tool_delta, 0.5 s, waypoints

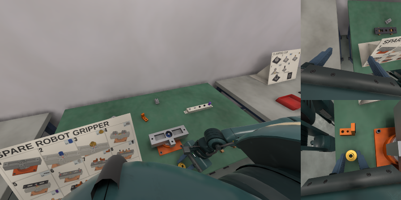R 153 545 134, -41 89 -19, -43 0 90, 35. L -557 312 34, 0 87 49, 100 0 0, 110. Base. Head -17 43. Camera 1425, 0 68 73, 100 0 0

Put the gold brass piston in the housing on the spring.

R500499500500500500465 L500500500501500500500 B500500500 E503500
